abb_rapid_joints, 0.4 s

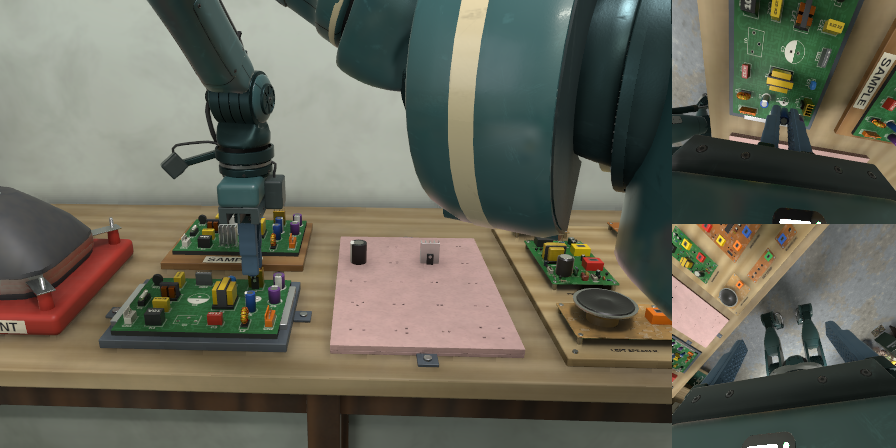R joints 131 20 -93 96 -50 97 -102, 351 -27 372, 0 0 -100, 0 -100 0, 110. L joints 19 122 -65 108 115 -44 104, 211 580 61, 0 0 -100, 86 51 0, 12. Torso joints 333. Base. Camera -282 120 372, 78 52 -36, 55 -83 0
T_ROB_R: MoveAbsJ [131.2,19.6,-92.7,96.2,-50.1,96.6,-101.9], vmax, fine, tool0;
T_ROB_R: g_MoveTo 110.0;
T_ROB_L: MoveAbsJ [19.4,121.6,-65.4,107.8,114.7,-44.4,104.4], vmax, fine, tool0;
T_ROB_L: g_MoveTo 11.8;
Set_torso [332.8];
Set_base [0.0,0.0,0.0];

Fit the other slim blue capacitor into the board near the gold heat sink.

T_ROB_L: MoveAbsJ [17.7,118.4,-66.4,106.6,112.2,-41.5,106.0], vmax, fine, tool0;
T_ROB_L: g_MoveTo 8.9;
Set_base [0.0,-0.1,0.0];
